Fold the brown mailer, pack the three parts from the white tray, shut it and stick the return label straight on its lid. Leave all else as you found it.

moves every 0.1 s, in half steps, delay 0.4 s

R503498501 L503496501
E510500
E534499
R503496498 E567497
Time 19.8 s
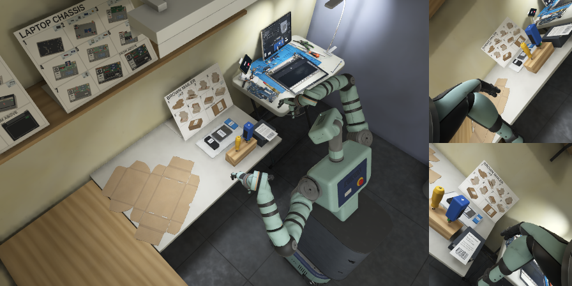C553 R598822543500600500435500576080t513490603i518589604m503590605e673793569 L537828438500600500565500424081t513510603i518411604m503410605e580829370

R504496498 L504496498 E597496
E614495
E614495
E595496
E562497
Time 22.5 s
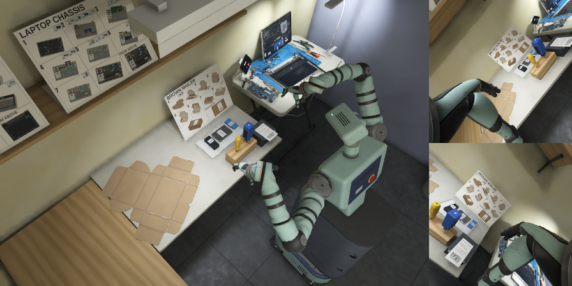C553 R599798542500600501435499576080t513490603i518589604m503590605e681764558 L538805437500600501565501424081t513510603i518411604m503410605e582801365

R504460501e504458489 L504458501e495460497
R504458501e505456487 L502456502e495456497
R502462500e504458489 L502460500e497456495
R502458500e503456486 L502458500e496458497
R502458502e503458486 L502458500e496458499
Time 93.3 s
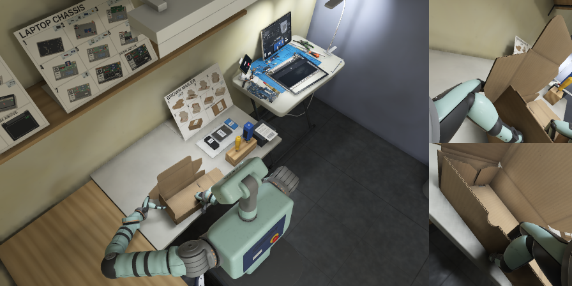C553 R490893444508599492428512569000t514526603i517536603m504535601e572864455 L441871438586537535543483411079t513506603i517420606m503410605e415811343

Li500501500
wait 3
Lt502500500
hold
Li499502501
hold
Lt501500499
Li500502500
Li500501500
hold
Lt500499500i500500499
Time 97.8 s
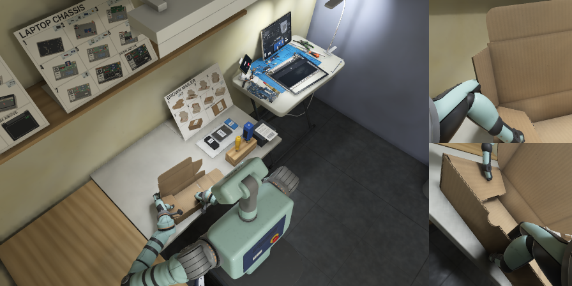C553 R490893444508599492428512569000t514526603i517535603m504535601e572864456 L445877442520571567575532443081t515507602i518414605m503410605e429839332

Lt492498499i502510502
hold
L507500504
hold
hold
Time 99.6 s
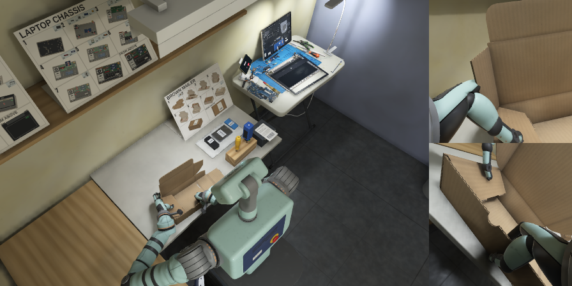C553 R490893444508599492428512569000t514526603i517535603m504535601e572864456 L445876442520571567576533443080t513506602i517418606m503410605e429839332

hold
hold
hold
Li503506501
hold
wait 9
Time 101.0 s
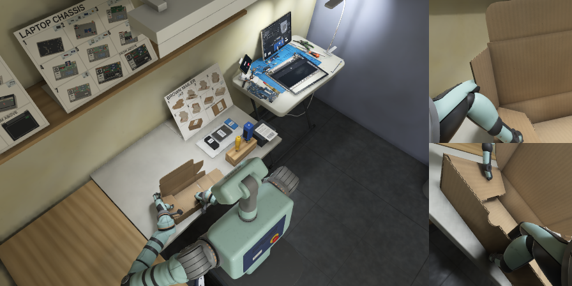C553 R490893444508599492428512569000t514526603i517535603m504535601e572864456 L445876442520571567575533443078t513506603i518420606m503410605e429839332

Lt494499500
hold
hold
Li501506501
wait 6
L506498500502480510500t497492503i501505502m500503500e522532506
L507496495505460515500t499486502i501499500m500509500
L514494488508468521500t500485501i500496499m500512500
L522494482511486524500t499491500i500495499m500512500
L527496479507502522500t498500499m500512500e515510487
L529500480498508517500t498499499m500505500e498494490
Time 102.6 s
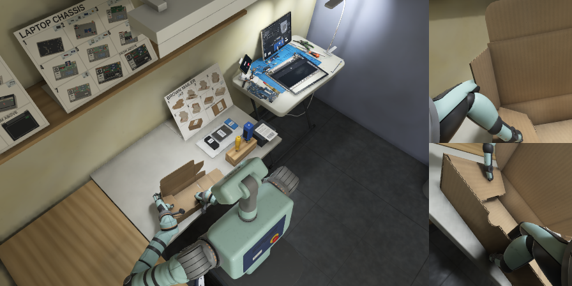C553 R490893444508599492428512569000t514526603i517535603m504535601e572865455 L445876441507571570581537455071t513500605i518420607m503414605e434845332

L527502482486506506500i501500500m500505500
L528506485476502500500t497494499i502506502m500503499
L531508487467504497500t499478495i502520505m501510498
L529508492462512497500t501464488i502533506m501515497
L527508500457532496500t502467486i502534502m501516497
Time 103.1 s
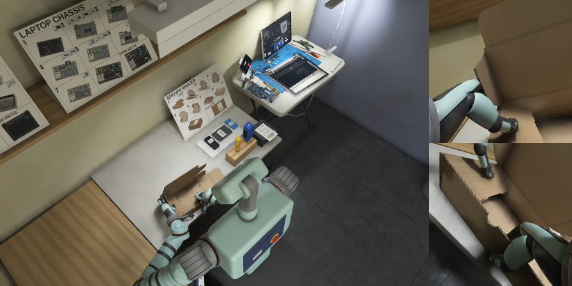C553 R490893444508599492428511569000t514526603i517535603m504535601e573864456 L450875436494571570576548457059t516488604i515408603m503426606e438848329

L520510508454548494500t497525505i502501498m500495502e428424543
L512512508451546491500m499491503e432416557
L505510507459530492500t497532508m499489503e456440552
L502502504477512495500t498516501i500497498e480472528
L500500500t498510500m500499500
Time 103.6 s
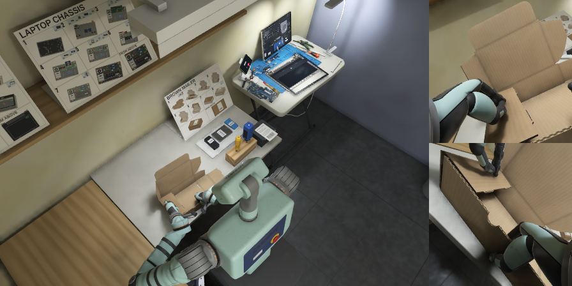C553 R490893444508599492428511569000t514526603i517535603m504535601e572864455 L458878434509591541566526429005t516458597i516442608m504440603e430841336

R506518497 Lt498507500
R500498500500500500500 L500498500t498506500
hold
Lt497503500
Lt497502499m500501500
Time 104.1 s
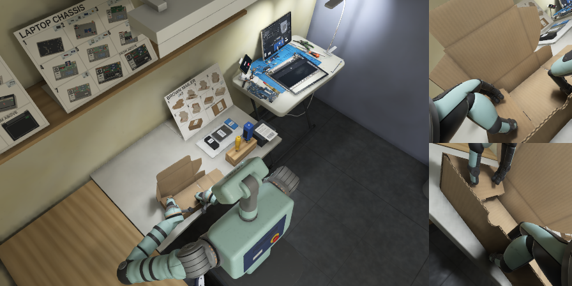C553 R490893444508599492428512569000t514526603i517535603m504535601e572864455 L458880434517596521556508418047t514490605i517432605m504430606e424833343

Lt497501499
hold
Lt496500500
R504506498 L499498499489508498500
R506510497 L497498500473520494500t496499500
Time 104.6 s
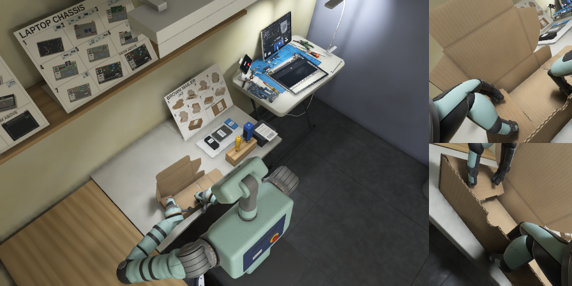C553 R490893444508599492428511569000t514526603i517536603m504535601e572865455 L458880434517596521556508418048t514492604i517432605m504431606e424833343

R506516497500500497500 L494498500464526492500
R508522497 L493496502461526492500t500499500
R508522497 L494494500457542499500t502498500
L493492499454564506500m499501500
L493492496468580511500
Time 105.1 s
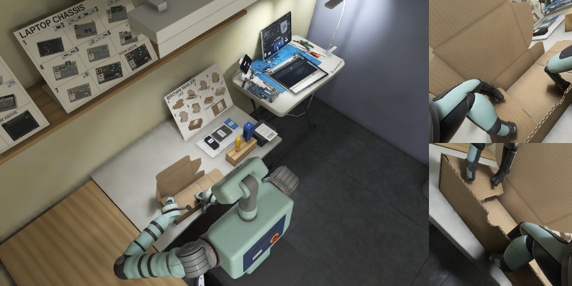C553 R490893444508599492428511569000t514526603i517536603m504535601e572864455 L458880433522598502546492412048t510492604i517432605m504431605e420825348

L495492490492588515500m498501500
L496498483517584508500
L495506479534578493500
L495512482546572480500
L495516487553566472500e510548417
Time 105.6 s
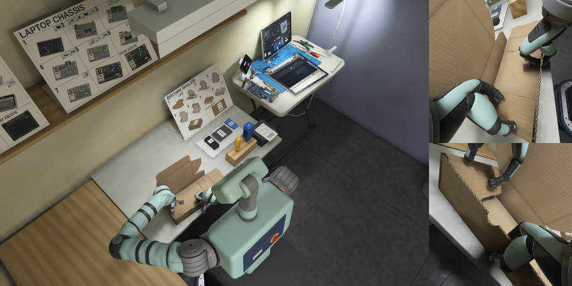C553 R490893444508599491428512569000t515527603i517536603m504535601e572865455 L455878431502594466490466406046t512490604i517432605m503431605e417814361

L494514495543548477500m501501500e517552440
L494508500522522488500
L499502501506504497500
Lm501500500
hold
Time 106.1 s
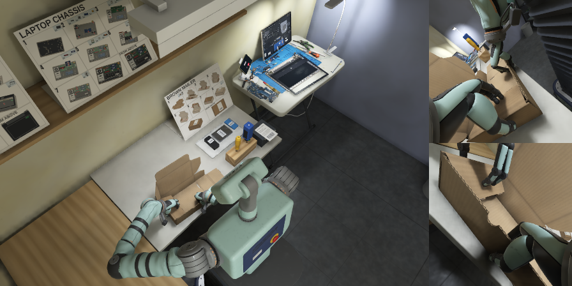C553 R490893444508599492428511569000t515527603i517536603m504536601e573865455 L454881428506600505432508427046t512490604i517432605m502432605e419823342

R507520495501500499500t503532483i498481487m500495497 L504504498501504499500t501495500i500505500
R507520495504500501500t503531485i498482489 L511512494504514496500
R508520494504498501500t502529486i498483490m500496498 L514518491500514500500t501495500i500505500
Rt502528487i498483490 L512524490489508512500t500496500i501499500
R506520497500500500500i498483489m500496498 L507526493484502518500t500496500i500504500m500501500
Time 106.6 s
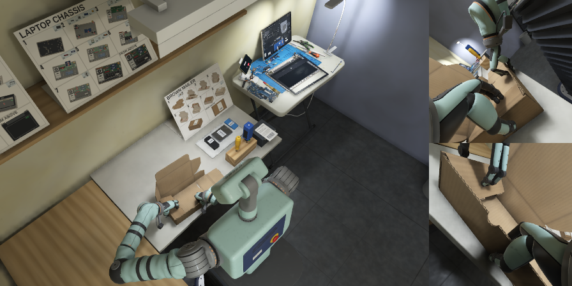C553 R490893444508599492428511569000t514527603i517536603m504536601e572865455 L454882428508599509430512429045t512489604i517433605m504431605e420825341

Rt502526488i498483490 L503526497484500518500t500495500i500505499m500502500
L500522497485500516500i500507499
L497516497489500515500t500495499m500503500
L496512496496500507500t500495499i500504500m500503500
L496506496504500496500i500504500m500503500
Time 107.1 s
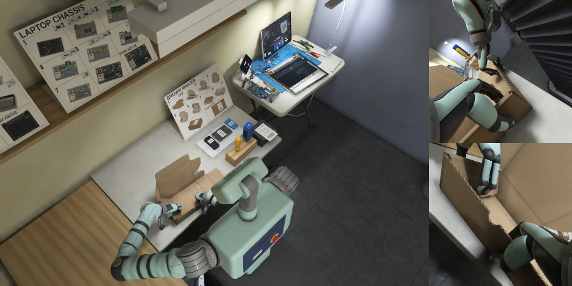C553 R490894444506600494428508569000t515527603i517537604m505537602e573865455 L456889426500600500425500434036t513483604i517436605m504433605e420825345

Rt502525489i498484491m499496498 L494498495509500487500t500497500
L493492493515500481500t500496500i500505500m500502500
L493490493519500479500t501495499i500507499m500503499
L493488493519500479500t501495499i500509499m500504500
L493490496513500485500t501494499i500510498m500504500
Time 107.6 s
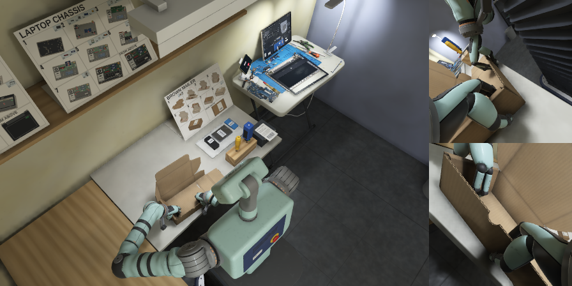C553 R490894444506600494428508569000t515527603i517537604m505537602e573865455 L455892425499600498425498434027t513477603i518439605m504437605e420826345

Lt500494499i500511498m500504500
L500498500495500506500t500493498i499512497m500505498
L501500501485500516500t500493498i499513497m500506498
L501502501484500521500t501492498i499513497
L500502500485500519500t501491497i500514497
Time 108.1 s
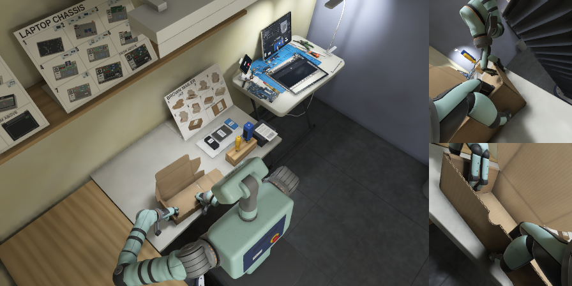C553 R490894444506600494428508569000t515527603i517537604m504536602e573865455 L454890424513599511426517435021t514472603i518439606m504438605e422829338

L499504499489500512500t501489496i500514496
L496504499495500506500t501487495m500505499
Lt501486495i499515496
Lt501485494m500506499
L497504497t501484494i499516496
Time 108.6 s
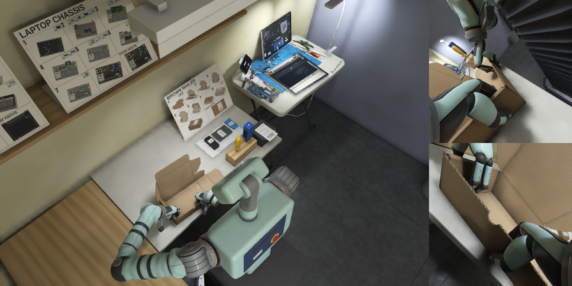C553 R490894444506600494428508569000t515527603i517537604m504536602e573865455 L455890425499600499425499434020t513473603i518441605m504440604e420825344

hold
L497504497503500497500t502482493i499517495m500507499
L500502500508500488500t502481492
L500500500513500482500t502480492i499518495
L497498497518500481500t502478491
L494498495519500479500t503477490m500506498
L494498495517500478500t503475489i500521493m500509497
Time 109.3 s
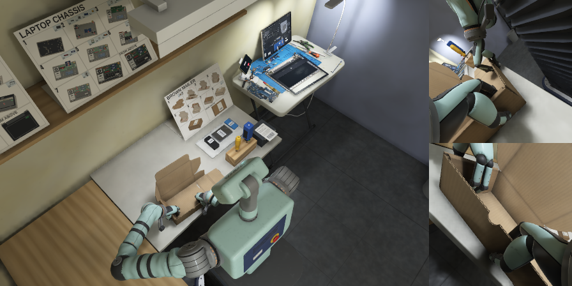C553 R490894444506600494428508569000t515527603i517537604m504536602e573865455 L455890425501600501425502434019t513473603i518442605m504441604e420826343

L494496497515500484500
L497496497t503477489i499521492m500510497
L499496499495500506500t503476488i498520492
L503498503482500519500t503476487m500506498
L506498505477500528500t503476487i499518492m500507498
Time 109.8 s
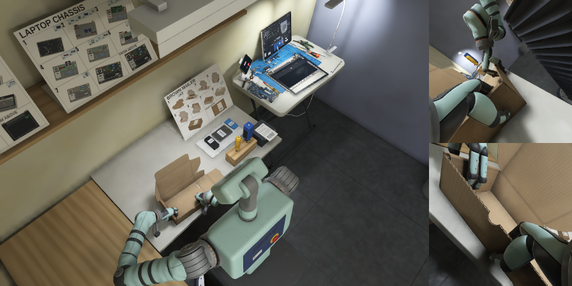C553 R490894444506600494428508569000t515527603i517537604m504536602e573865455 L454890424520597517427526436012t513469602i518445605m504444604e424832335

L507500504474500531500t503475486i499519491
L504502504480500525500t504473485i499520492m500507498
L503502503489500512500t504471483i498520491m500508497
hold
Lt505469481i500521490m501508497
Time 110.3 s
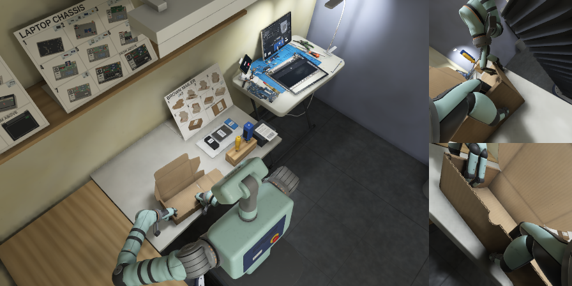C553 R490894444506600494428508569000t515527603i517537604m504536602e573865455 L454890424506600506425508435004t513466602i518450604m503449603e420825342

L500502500
R506514497t501513496i499492496m500498499
R507508498t500499500i500499500m500499500
R506502497i500501500m500501500
R504498498t500498500m500502500
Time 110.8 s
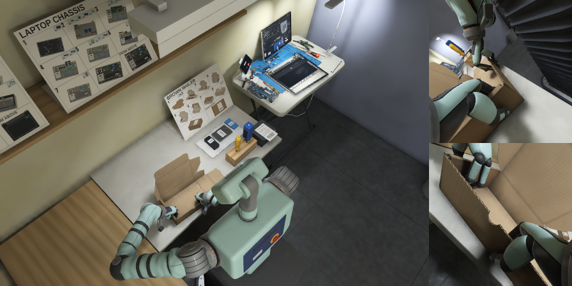C553 R490894444506600494428508569000t515527603i517537604m504536602e573865455 L454890424498600498425498434003t514467602i519451604m504450603e419824344

R504478498t500499500i500502501m500502500e496498499
R504450498t500498500i500502501m500503500e487502491
R501432499t499492501i500513500m500514502e479506478
R500428500t498491501i500517501m500515502e472508469
R490434499501490501500t498494501i500517501m500514502e468502484
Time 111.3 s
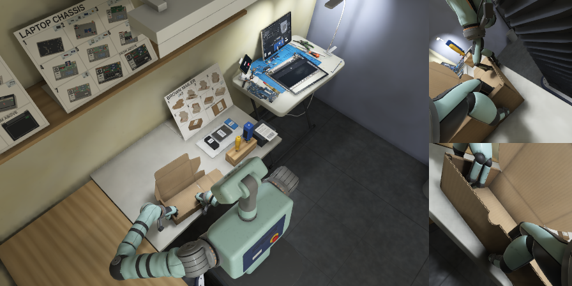C553 R490893444507600494428509569001t515525603i517540604m503538602e573865455 L454890424498600498425498434003t514466602i518451604m504450603e419824344

R476442497502474504500t499499500i500508500m500508501e465488517
R463458496502460507500t499502500
R455482496500450508500t500504500i500500499
R450496495501446511500m500501501
R450498495499444513500i500501500
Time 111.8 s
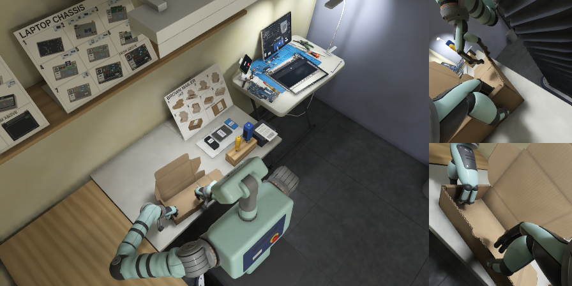C553 R489875444506600495424508564027t513517604i518557606m503555604e566865451 L454890424498600499425498434003t513466602i518451604m504450603e419824344

R450498495499444513500
R449498497499444513500
R449498497498444511500
R449498497498444511500
R449498497498444514500
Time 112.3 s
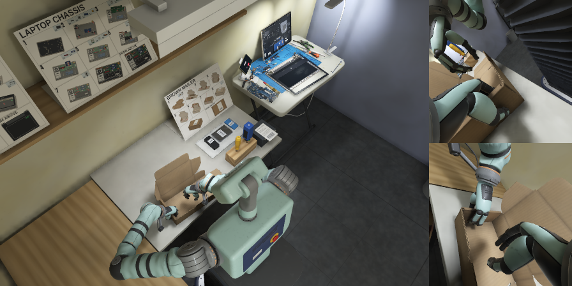C553 R475872442499600497402500521025t513520604i518558605m503558606e561855469 L454890424498600498425498434003t513467602i518451604m504450603e419824344

R449500497498446514500
R449500497499446513500e455476505
R449498497499444513500e446476497 Lt505469480i499520491m500509496
R460498496499458510500
R482498499500482506500
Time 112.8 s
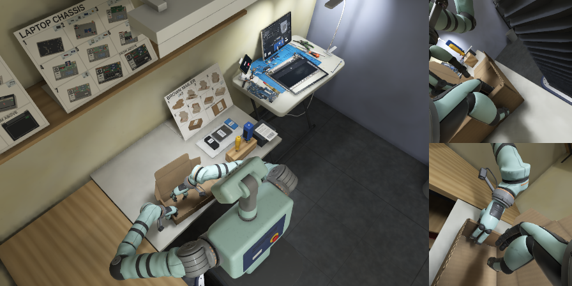C553 R460872441491599493406489468025t513521604i518558605m503558606e552846476 L454890424498600498425498434003t513466602i518451604m504450603e419824344

R497498500500496503500
hold
hold
R503498500
Lt504472483i500518491m500508496
